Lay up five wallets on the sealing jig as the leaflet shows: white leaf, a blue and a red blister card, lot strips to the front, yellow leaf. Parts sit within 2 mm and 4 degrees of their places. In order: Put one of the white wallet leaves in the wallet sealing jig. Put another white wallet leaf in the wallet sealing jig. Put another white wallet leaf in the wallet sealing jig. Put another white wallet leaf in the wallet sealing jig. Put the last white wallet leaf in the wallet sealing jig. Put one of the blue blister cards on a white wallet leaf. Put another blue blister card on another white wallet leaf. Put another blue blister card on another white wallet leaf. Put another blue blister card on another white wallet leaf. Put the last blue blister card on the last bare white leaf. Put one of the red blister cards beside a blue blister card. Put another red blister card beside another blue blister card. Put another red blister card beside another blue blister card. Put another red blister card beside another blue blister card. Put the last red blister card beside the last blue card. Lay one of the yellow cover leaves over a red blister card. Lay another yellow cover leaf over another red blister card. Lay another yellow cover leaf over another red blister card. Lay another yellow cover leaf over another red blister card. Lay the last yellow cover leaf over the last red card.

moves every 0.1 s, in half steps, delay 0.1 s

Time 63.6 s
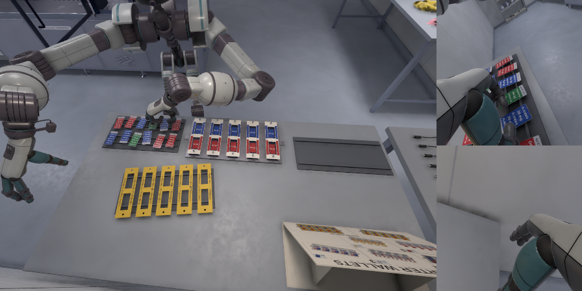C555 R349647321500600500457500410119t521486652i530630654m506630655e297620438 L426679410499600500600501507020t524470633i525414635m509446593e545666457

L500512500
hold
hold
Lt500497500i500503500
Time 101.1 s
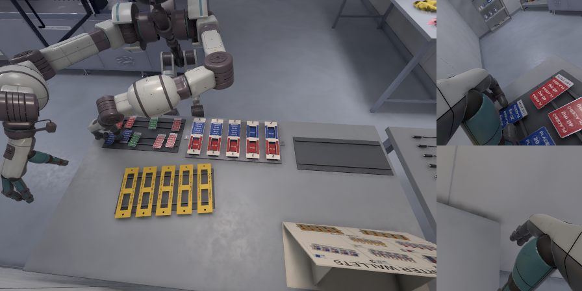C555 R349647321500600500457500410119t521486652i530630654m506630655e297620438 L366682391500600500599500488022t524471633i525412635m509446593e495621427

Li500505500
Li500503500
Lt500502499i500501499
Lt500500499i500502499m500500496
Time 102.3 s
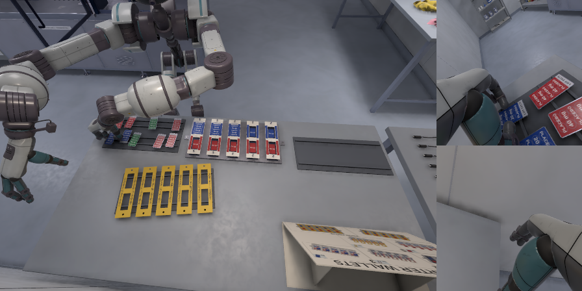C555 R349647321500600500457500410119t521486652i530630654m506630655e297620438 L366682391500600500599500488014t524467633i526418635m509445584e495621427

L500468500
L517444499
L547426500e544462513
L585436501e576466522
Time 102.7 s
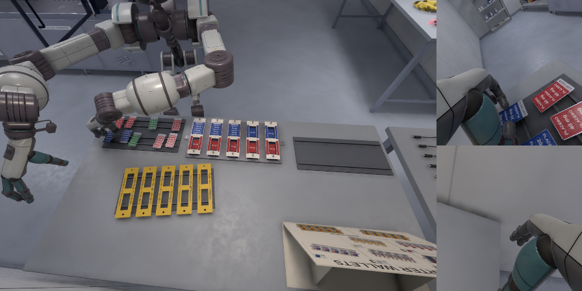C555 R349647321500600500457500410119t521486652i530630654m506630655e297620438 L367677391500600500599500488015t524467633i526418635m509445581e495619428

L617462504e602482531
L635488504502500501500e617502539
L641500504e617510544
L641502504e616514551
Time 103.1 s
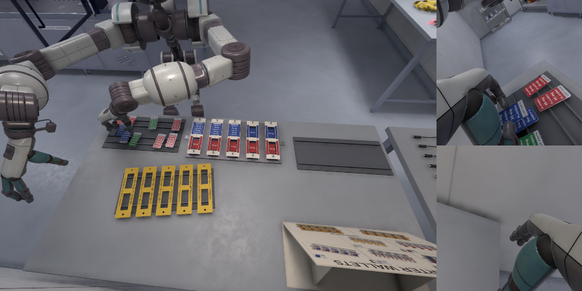C555 R349647321500600500457500410119t521486652i530630654m506630655e297620438 L387668391500600499599500488015t524467633i526418635m509444581e514614434

L640502505e608514555
L642502505e604516559
L642502505503498500500e600516564
L642502505e595516567
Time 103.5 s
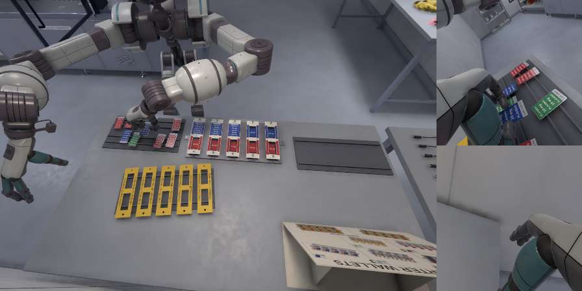C555 R349647321500600500457500410119t521486652i530630654m506630655e297620439 L415668392499600499599501488015t524467633i526418635m509445581e537617445

L641500504e587516568
L641500504e581512571
L641502504501500498500e574514570
L641502504e568510571
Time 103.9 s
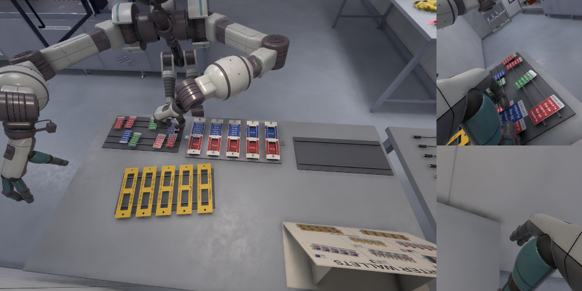C555 R349647321500600500457500410119t521486652i530630654m506630655e297620438 L443668393498600500599502489015t524467633i526418635m509445581e555620459

L642504505503500500500e563512571
L642502505502498501500e557506572
L642500505e551508570
L642502505e544508563
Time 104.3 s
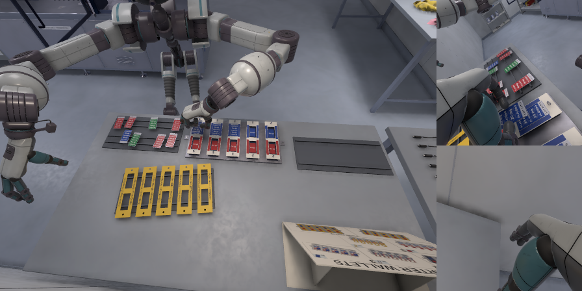C555 R349646321500600500457500410119t521486652i530630654m506630655e297620438 L471668394497600500599503490015t524467633i526418635m509445581e568623474

L641502504e537510558
L641502504e535508558
L641502504e528506550
L641504504e524502546
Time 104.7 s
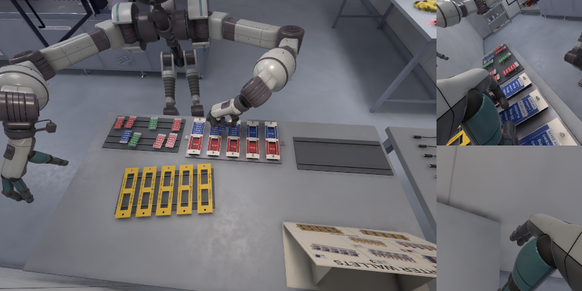C555 R349647321500600500457500410119t521486652i530630654m506630655e297620438 L499668395497600499599503490015t524467633i526418635m509445581e577625487

L637510506e519504537
L615526503501498498500e515508531
L578544501e510514522
L540544500501500498500
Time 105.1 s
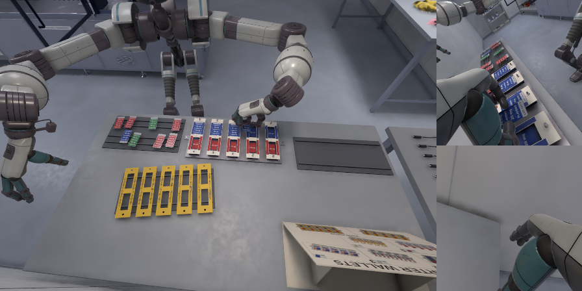C555 R349647321500600500457500410119t521486652i530630654m506630655e297620438 L526670396496600499600504491015t524467633i526418635m509445581e581626496

L516526500
hold
hold
hold
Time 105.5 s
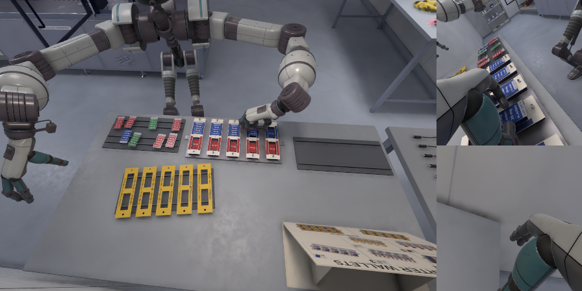C555 R349647321500600500457500410119t521486652i530630654m506630655e297620438 L531675396496600500600504491015t524467633i526418635m509445581e582628497

L502508501500496497500
L502514501500494494500
L500516503
L499512502t501498500i500504499
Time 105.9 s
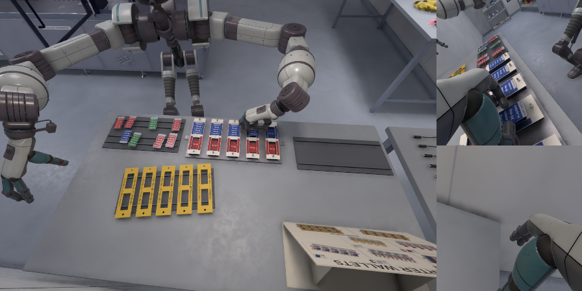C555 R349647321500600500457500410119t521486652i530630654m506630655e297620438 L531677396499600500600501493015t524467633i526418635m509445581e582628497

L500508500
L500506500t501499499i500503499
Lt500499499i500500499
Lt499500499i500499500
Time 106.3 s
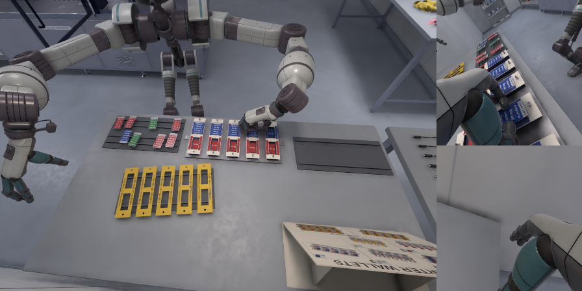C555 R349647321500600500457500410119t521486652i530630654m506630655e297620438 L531679396499600500600501493015t524467633i526419635m509445581e582628498

Lt499501500i500499500
Lt500502500i500499500
Lt500502500i500498500
Lt500504500i500496500
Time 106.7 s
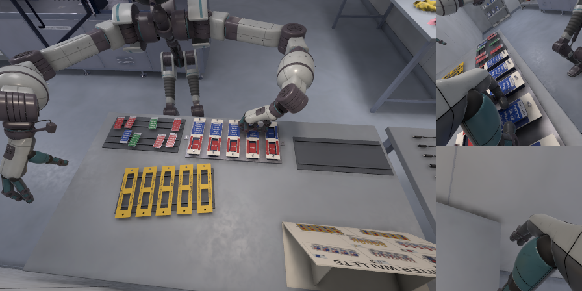C555 R349647321500600500457500410119t521486652i530630654m506630655e297620438 L531679396499600500600501493016t524468633i526417635m509445581e582628498

Li499495500m500501505
Lm500501508
Lm500501509
Lm500500506
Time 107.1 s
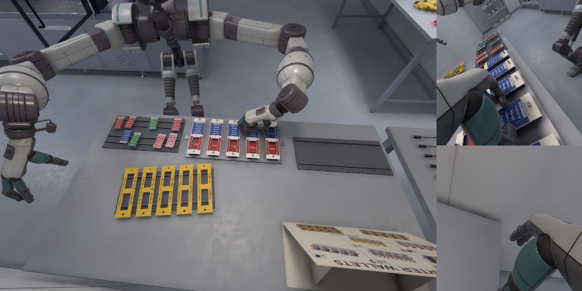C555 R349647321500600500457500410119t521486652i530630654m506630655e297620438 L531679396499600500600501493022t524472633i525412635m509446585e582628498

Lm500500504
hold
hold
L496474499m500500501
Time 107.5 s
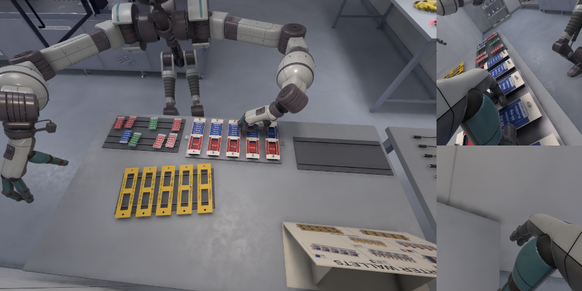C555 R349647321500600500457500410119t521486652i530630654m506630655e297620438 L531679396499600500600501493022t524472633i525412635m509446592e582628498

L480452499t501497500i501503500m500500499
L440442496t500499500i500501500m500500501e491478482
L400458497t500499500i500501500m499500500e486478473
L370474495m500500501e481484463
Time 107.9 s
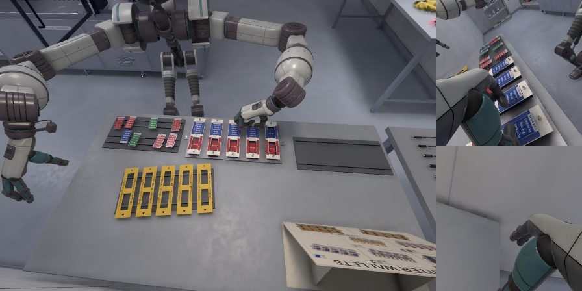C555 R349646321500600500457500410119t521486652i530630654m506630655e297620438 L524670396499600500600501494020t524470633i525414635m509446592e582626496

L362494496e478496455
L359502496e473498448
L359502496e467498440
L356496496e462490439
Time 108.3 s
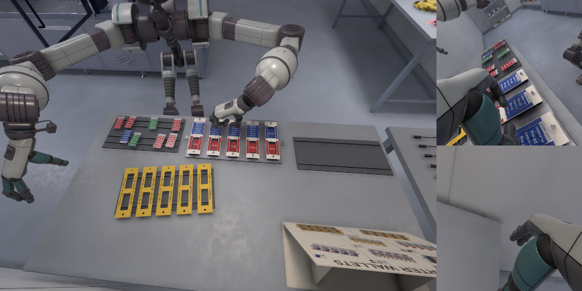C555 R349647321500600500457500410119t521486652i530630654m506630655e297620438 L496669395500600500600500493020t524470633i525414635m509446593e577624487

L355500498e458492435
L356500496e450494429
L356502496e444494427
L356500494499502502500e439488427
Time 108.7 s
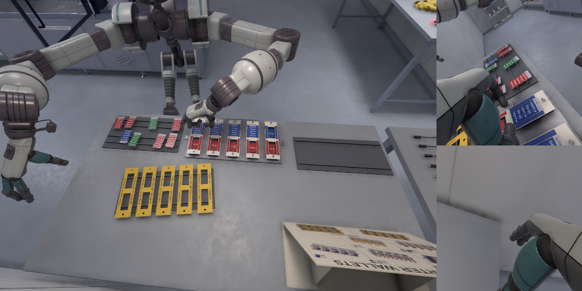C555 R349647321500600500457500410119t521486652i530630654m506630655e297620438 L468668395501600500600499493020t524470633i525414635m509446593e568622474

L356500496e431488423
L356502496e426492424
L356502496e419490426
L356496494499500502500e412482428
